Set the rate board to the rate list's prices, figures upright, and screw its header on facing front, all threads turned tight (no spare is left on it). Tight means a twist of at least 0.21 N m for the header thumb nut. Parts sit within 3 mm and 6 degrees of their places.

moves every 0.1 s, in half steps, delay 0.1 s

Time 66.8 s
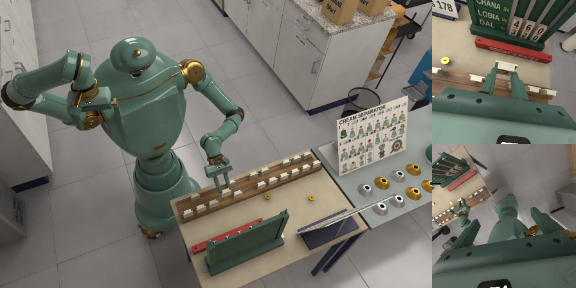C553 R410687407502600496401502487110e348669425 L509806416529571436409500459030e521790513

L526420413
L528418413
L528420413
L528422411
L528434409
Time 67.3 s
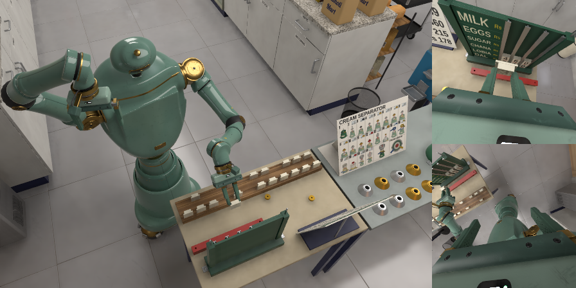C553 R410687407502600496401502487110e348669425 L517785391528572436409500460030e520777488

L526450413
L524474425
L520492437
L513506466
L506512490
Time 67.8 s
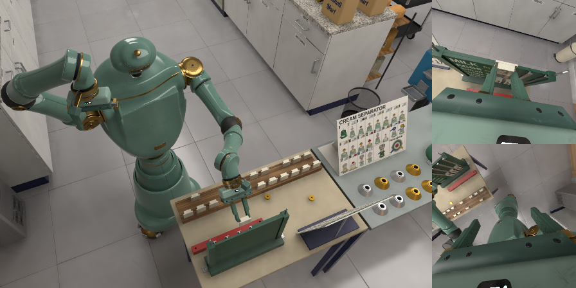C553 R410687407502600496401502487110e348669425 L523774369528572436408499460030e513761471

L502512500
L502506502
hold
hold
hold
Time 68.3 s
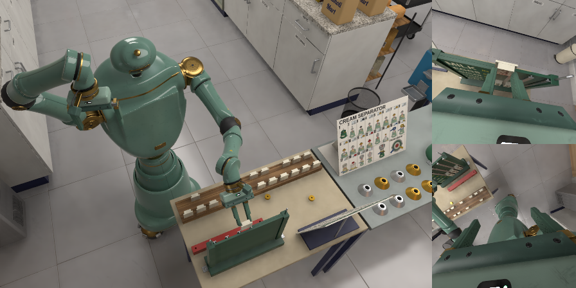C553 R410687407502600496401502487110e348669425 L524776368528571436408500460030e513761470

L498508502498500500500
L496518500
L498528500
L498540500e502514508
L500560502e502522512
